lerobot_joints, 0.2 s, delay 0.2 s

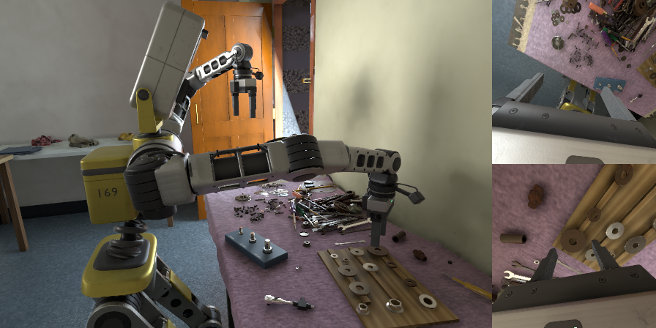R joints 99 9 -125 39 -58 78 -110, 611 -162 63, -1 0 -100, -73 -68 1, 66. L joints 157 51 -121 98 -47 110 -119, 340 270 373, 0 0 -100, 31 -95 0, 110. Torso joints 350. Base. Camera 119 -818 472, 19 95 -25, 98 -21 -4
{"right_j1.pos": 98.8, "right_j2.pos": 9.5, "right_j3.pos": -124.6, "right_j4.pos": 38.7, "right_j5.pos": -58.2, "right_j6.pos": 77.6, "right_j7.pos": -110.3, "right_grip.pos": 60, "left_j1.pos": 157.4, "left_j2.pos": 51.1, "left_j3.pos": -120.6, "left_j4.pos": 98.2, "left_j5.pos": -47.5, "left_j6.pos": 109.8, "left_j7.pos": -118.7, "left_grip.pos": 100, "t1.pos": 350.4, "forward.pos": 0.0, "left.pos": 0.0, "turn_left.pos": 0.0}

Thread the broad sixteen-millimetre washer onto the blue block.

{"right_j1.pos": 97.3, "right_j2.pos": 9.2, "right_j3.pos": -124.7, "right_j4.pos": 37.8, "right_j5.pos": -58.5, "right_j6.pos": 76.1, "right_j7.pos": -109.5, "right_grip.pos": 60, "left_j1.pos": 157.4, "left_j2.pos": 51.1, "left_j3.pos": -120.6, "left_j4.pos": 98.2, "left_j5.pos": -47.5, "left_j6.pos": 109.8, "left_j7.pos": -118.7, "left_grip.pos": 100, "t1.pos": 350.4, "forward.pos": -0.2, "left.pos": 0.0, "turn_left.pos": 0.0}
